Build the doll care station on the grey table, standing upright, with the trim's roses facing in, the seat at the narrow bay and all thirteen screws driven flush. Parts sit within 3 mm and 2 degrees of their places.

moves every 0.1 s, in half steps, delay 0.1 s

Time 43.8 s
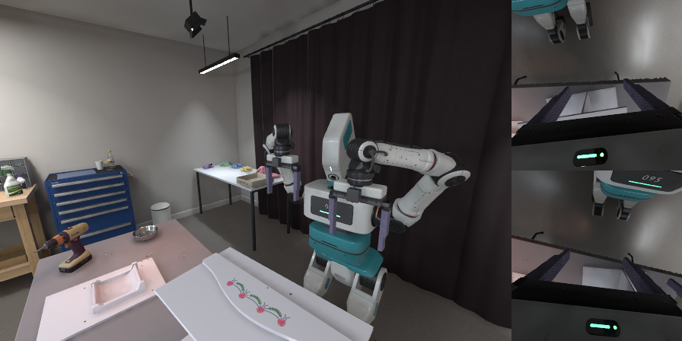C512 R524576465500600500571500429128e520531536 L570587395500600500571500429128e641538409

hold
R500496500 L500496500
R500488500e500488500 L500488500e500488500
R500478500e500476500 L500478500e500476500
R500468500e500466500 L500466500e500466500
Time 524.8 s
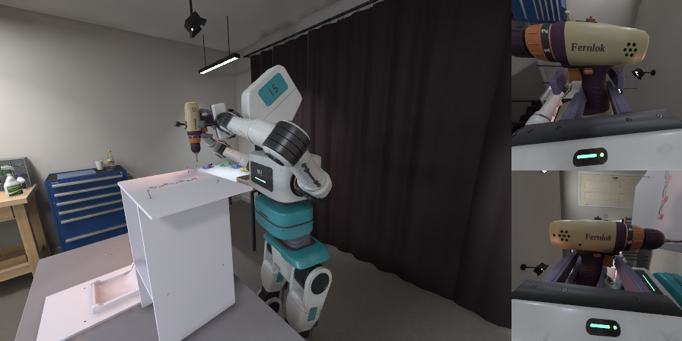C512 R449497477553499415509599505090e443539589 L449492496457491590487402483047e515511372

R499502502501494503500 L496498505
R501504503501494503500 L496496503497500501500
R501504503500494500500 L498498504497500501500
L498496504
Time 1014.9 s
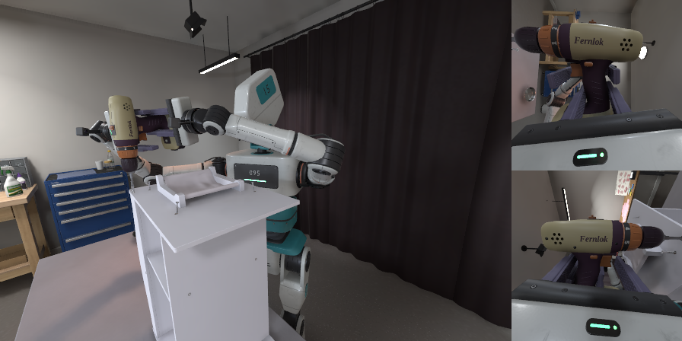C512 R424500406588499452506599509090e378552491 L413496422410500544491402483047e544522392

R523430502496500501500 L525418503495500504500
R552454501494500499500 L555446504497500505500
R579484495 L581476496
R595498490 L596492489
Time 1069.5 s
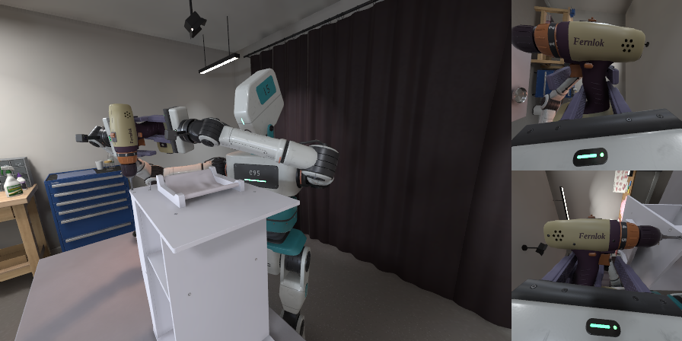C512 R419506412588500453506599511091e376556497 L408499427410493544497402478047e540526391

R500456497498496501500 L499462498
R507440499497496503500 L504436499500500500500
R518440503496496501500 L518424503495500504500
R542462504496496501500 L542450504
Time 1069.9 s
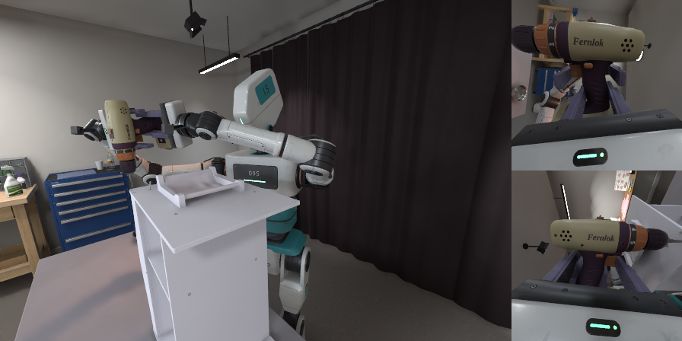C512 R419497411589500455505599510090e378549490 L408492427411495544495403478047e540519394

R560488500498496501500 L561482499495498504500
R561502499 L560498498
R548506499 L548496499
R524504504 L525496505
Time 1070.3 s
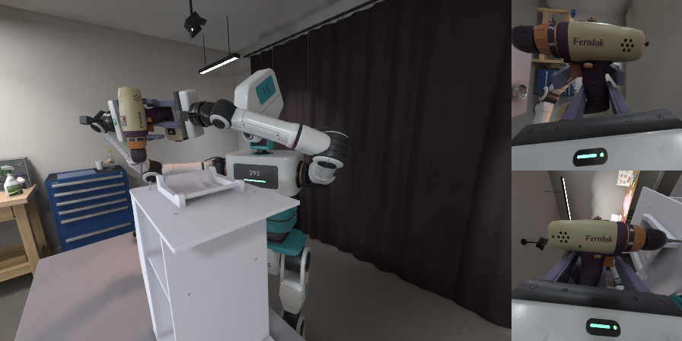C512 R429494411591500457504599510090e379550489 L418489426410495543496402479047e549518392

L507494505
hold
hold
hold
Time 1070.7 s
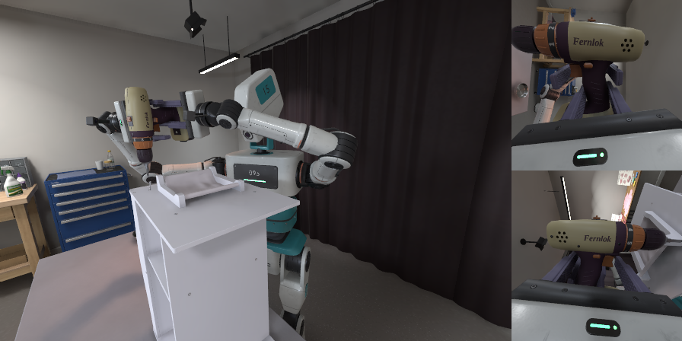C512 R432494411590500457504599509090e378551490 L421490427410495544496402480047e552519392

hold
hold
hold
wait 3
R509504498 L509500498
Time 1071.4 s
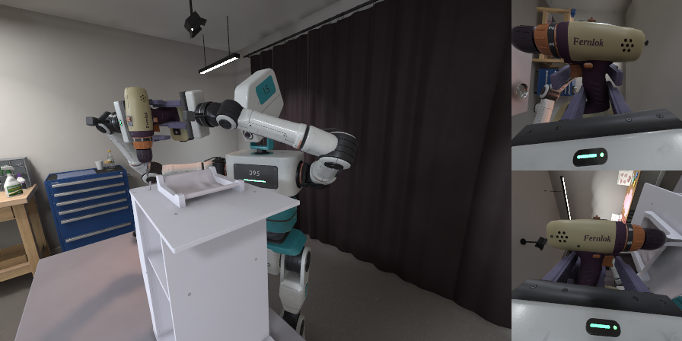C512 R432494411590500457504599509090e378551490 L421489427410495544496402480047e552519392

R513510494 L515506496
R512512496498502501500 L513506497
R504508499 L506500501
R500504503 L501498504
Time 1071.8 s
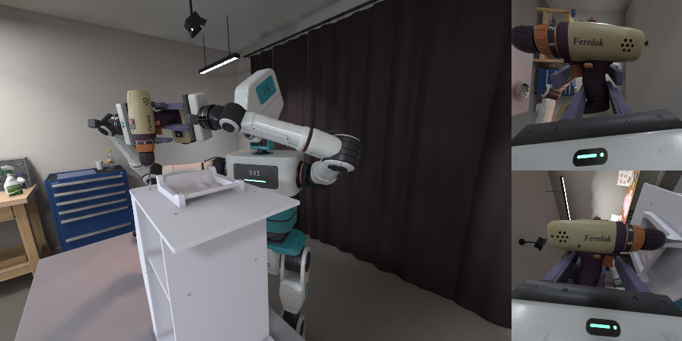C512 R434496410590500457504600509090e378552490 L423492426410495544496402480047e554520391

R500506503500502500500 L500500503
R501506502 L501500502
R503504500 L503498500
R501502502 L501496502
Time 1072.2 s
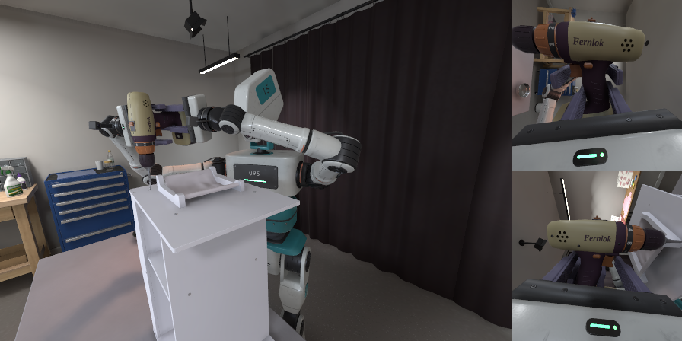C512 R433498410590500456504600509090e378553491 L423493426410495544496402480047e554521390

R500500503
R497498503 L498494504
R495498504 L495494504
R495498504 L495494504
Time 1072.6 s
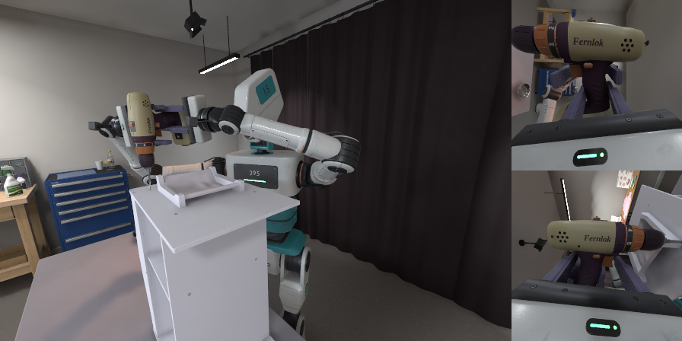C512 R433498410590500456504600509090e378553491 L422493426410495544496402480047e554521391

R495498504 L495494504
R497498503 L497494505
R498500504 L498494504
R500500503
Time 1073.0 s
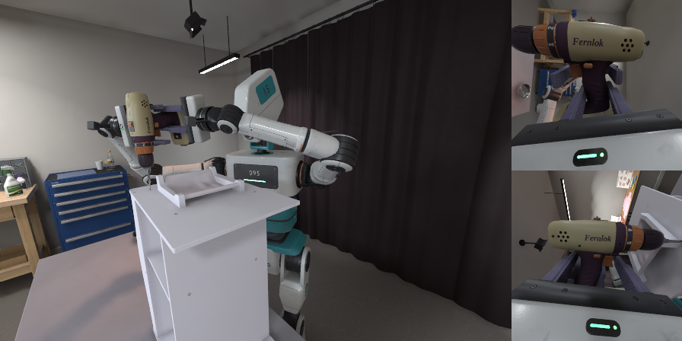C512 R432498411590500456504600509090e378553492 L421493426410495544495402480047e553520391

L500494503
hold
hold
hold
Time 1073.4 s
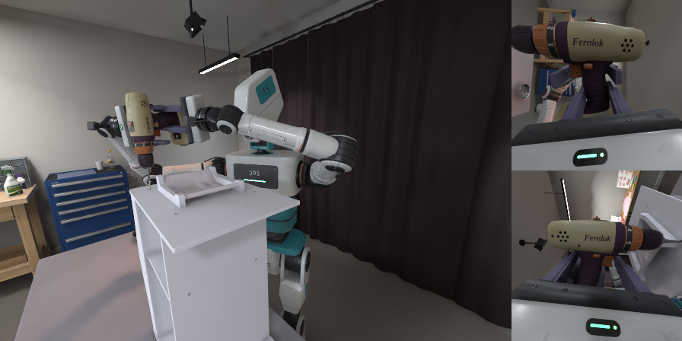C512 R431498411590500456504600509090e378553492 L421493427410495544496402480047e553520391

hold
hold
hold
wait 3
R500498503 L500494503
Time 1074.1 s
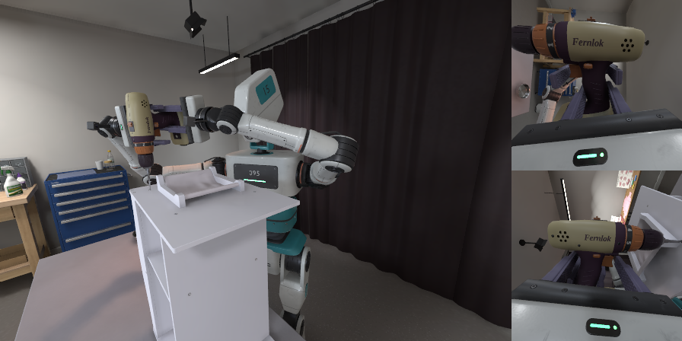C512 R432498411590500456504600509090e378553492 L421493427410495544496402480047e552521391

hold
R498498504 L498494504
R497500503
L500494503
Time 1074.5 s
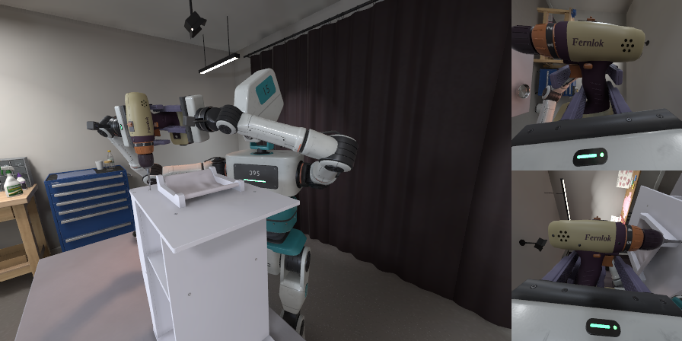C512 R431498411590500456504600509090e378553492 L420493427410495544496402480047e552520391

R501500502
R503500500502500499500 L501496502501500502500
R501502502502500499460 L501498502503500500500
R501502502500500500460
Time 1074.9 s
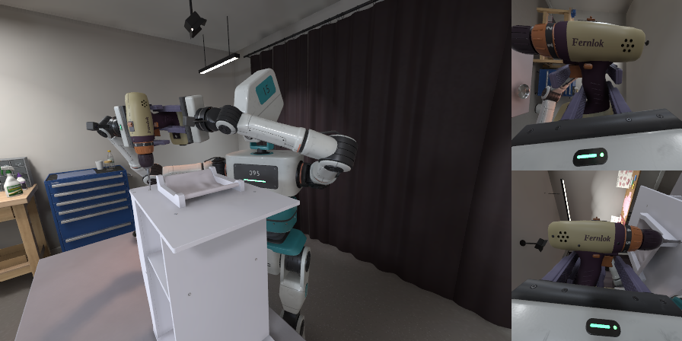C512 R431498411590500456505599509090e378553492 L420493427410495543496402480047e552520391

R501500502500500500460 L501500502
R501502502 L500502500
R501504502 L500504500
R502512499503500500460 L499506498504500499500
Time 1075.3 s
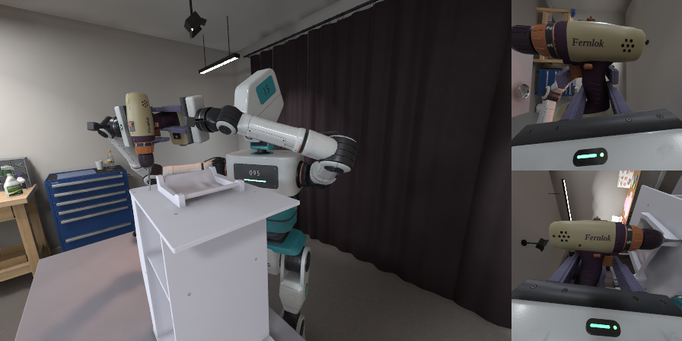C512 R431497412590499456506600508068e378553492 L421493427410495544496402481047e552521391

R499524496507498499490 L499504498
R500528490507500499490 L499510496506500498500
R497530490507500499490 L496510495
R497530490 L498512494506500495500
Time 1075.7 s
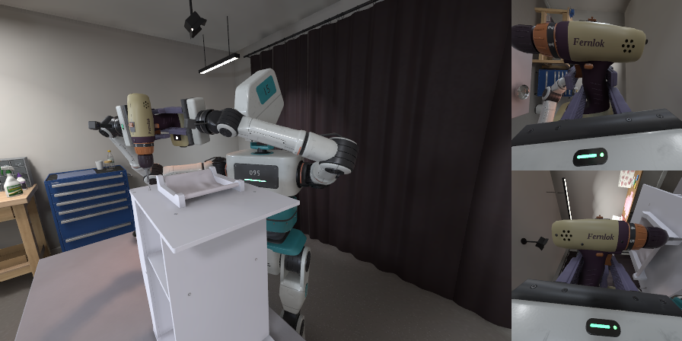C512 R432497413590499456505600508061e377553493 L421494428410494544497402481047e552522390

R496532488 L496512493
R497532487 L496514493
R497532487 L496514493
R497532487 L496514493
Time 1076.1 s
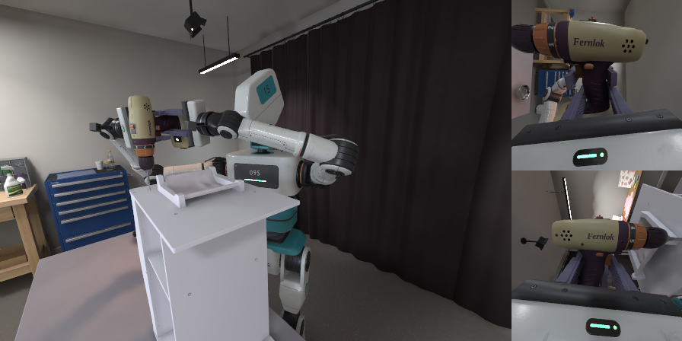C512 R432499413590499456505600507061e377554493 L421495428410494544498402481047e552523390

R496532488509500498500
R494532487 L495512491508502494500
R497532487 L496512493
R497532487 L496512493
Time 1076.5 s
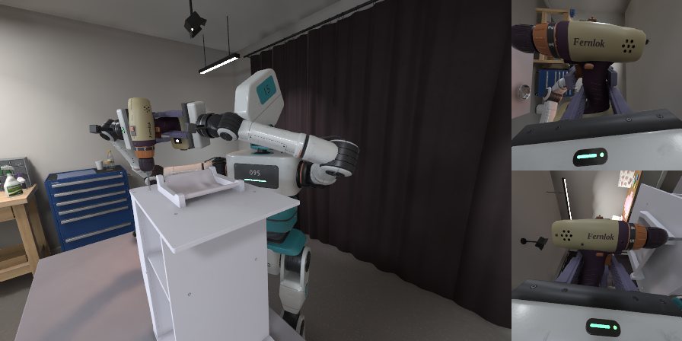C512 R431500413590498456505600507061e377555494 L421497428410494544497402481047e552524389

L496512493
R497530487 L496512493
R497530490 L498512494
R497530490 L498512494
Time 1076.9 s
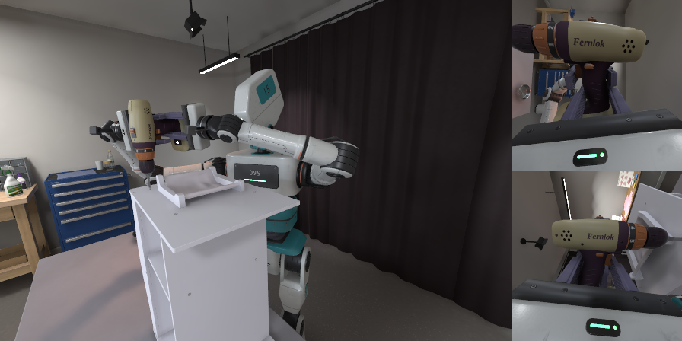C512 R431501413590499456505600508061e377556494 L421498428410494544498402480047e552525389

R497530487 L498510494
R497530487 L498510494
R498530488 L498510494
R498530488 L498510494
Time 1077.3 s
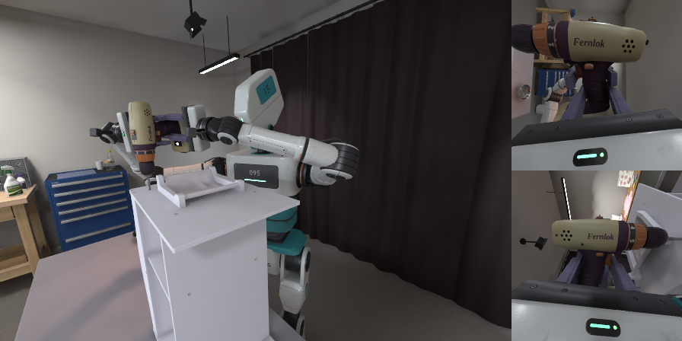C512 R431502413590499456505600508061e377557494 L421499428410494544497402480047e552525389

R498528488 L498510494
R498528488 L498508494
L498508494
hold
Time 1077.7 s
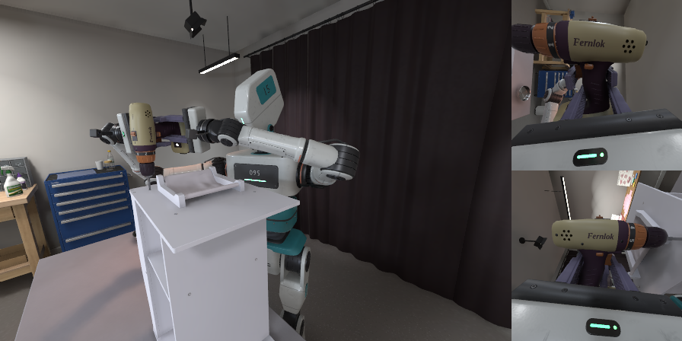C512 R431503413590499457505600508061e377557495 L420500428410493543499402480047e553526388

hold
hold
R497526487507502499530
hold
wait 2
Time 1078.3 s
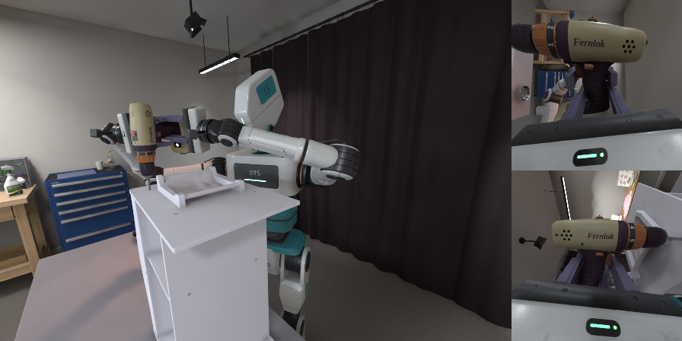C512 R431504413590500457504600508065e377557495 L420500428410493543499402480047e552526388

hold
L499512498503500495500
R499504496
L497510497
